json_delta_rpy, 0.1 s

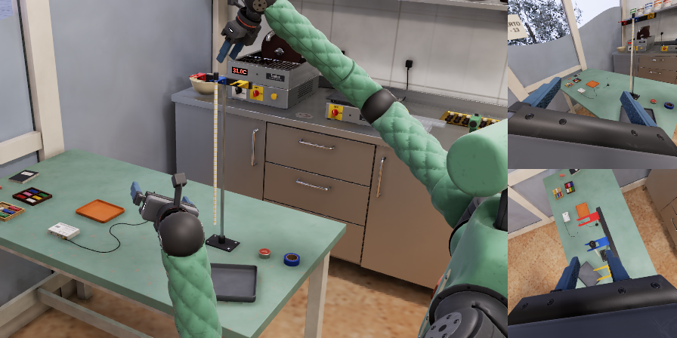R 869 -420 679, 52 -11 -85, -21 -98 0, 48. L 764 105 480, 69 -72 -7, -68 -61 -41, 110. Camera 119 1062 1052, 37 -84 -40, -91 -42 4

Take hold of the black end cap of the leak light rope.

{"right": {"position": {"x": 4.1, "y": -1.3, "z": -4.8}}}
